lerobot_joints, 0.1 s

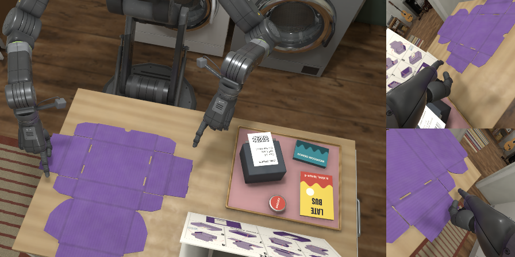R joints 59 16 -44 61 40 -80 12, 612 -146 858, -26 -7 -96, 93 25 -27, 0, tips 31 83 87, 27 146 94, 6 41 64, -9 38 58, -19 33 60. L joints 37 50 -14 101 58 -94 -2, 476 369 959, -16 11 -98, -92 34 19, 0, tips 31 -83 87, 27 -143 96, 5 -41 63, -10 -38 58, -21 -38 55. Torso joints 311. Base. Camera 1075 361 1988, -48 -5 -87, -19 98 5
{"right_j1.pos": 59.0, "right_j2.pos": 15.9, "right_j3.pos": -43.8, "right_j4.pos": 61.1, "right_j5.pos": 40.1, "right_j6.pos": -79.9, "right_j7.pos": 12.5, "right_grip.pos": 0, "right_thumb_x.pos": 31.4, "right_thumb_y.pos": 83.2, "right_thumb_z.pos": 87.2, "right_index_x.pos": 27.1, "right_index_y.pos": 145.9, "right_index_z.pos": 94.3, "right_middle_x.pos": 5.5, "right_middle_y.pos": 40.7, "right_middle_z.pos": 63.7, "right_ring_x.pos": -9.4, "right_ring_y.pos": 38.1, "right_ring_z.pos": 58.2, "right_little_x.pos": -19.4, "right_little_y.pos": 32.9, "right_little_z.pos": 59.8, "left_j1.pos": 37.5, "left_j2.pos": 50.2, "left_j3.pos": -14.3, "left_j4.pos": 100.7, "left_j5.pos": 57.9, "left_j6.pos": -94.1, "left_j7.pos": -2.0, "left_grip.pos": 0, "left_thumb_x.pos": 31.3, "left_thumb_y.pos": -83.2, "left_thumb_z.pos": 87.4, "left_index_x.pos": 26.6, "left_index_y.pos": -143.2, "left_index_z.pos": 96.5, "left_middle_x.pos": 5.1, "left_middle_y.pos": -40.6, "left_middle_z.pos": 63.4, "left_ring_x.pos": -10.1, "left_ring_y.pos": -37.9, "left_ring_z.pos": 58.3, "left_little_x.pos": -21.1, "left_little_y.pos": -37.5, "left_little_z.pos": 54.9, "t1.pos": 310.9, "forward.pos": 0.0, "left.pos": 0.0, "turn_left.pos": 0.0}

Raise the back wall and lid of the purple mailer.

{"right_j1.pos": 58.4, "right_j2.pos": 15.9, "right_j3.pos": -43.9, "right_j4.pos": 61.0, "right_j5.pos": 39.6, "right_j6.pos": -78.8, "right_j7.pos": 12.5, "right_grip.pos": 0, "right_thumb_x.pos": 30.9, "right_thumb_y.pos": 83.1, "right_thumb_z.pos": 86.9, "right_index_x.pos": 27.3, "right_index_y.pos": 146.0, "right_index_z.pos": 94.1, "right_middle_x.pos": 5.5, "right_middle_y.pos": 40.7, "right_middle_z.pos": 63.6, "right_ring_x.pos": -9.5, "right_ring_y.pos": 38.0, "right_ring_z.pos": 58.4, "right_little_x.pos": -19.2, "right_little_y.pos": 34.3, "right_little_z.pos": 57.7, "left_j1.pos": 39.8, "left_j2.pos": 48.7, "left_j3.pos": -18.2, "left_j4.pos": 96.2, "left_j5.pos": 60.1, "left_j6.pos": -95.6, "left_j7.pos": -10.7, "left_grip.pos": 0, "left_thumb_x.pos": 31.2, "left_thumb_y.pos": -83.1, "left_thumb_z.pos": 87.4, "left_index_x.pos": 26.9, "left_index_y.pos": -143.1, "left_index_z.pos": 96.2, "left_middle_x.pos": 5.1, "left_middle_y.pos": -40.6, "left_middle_z.pos": 63.3, "left_ring_x.pos": -9.5, "left_ring_y.pos": -37.8, "left_ring_z.pos": 58.4, "left_little_x.pos": -20.6, "left_little_y.pos": -37.7, "left_little_z.pos": 54.9, "t1.pos": 311.0, "forward.pos": 0.0, "left.pos": -0.1, "turn_left.pos": 0.0}
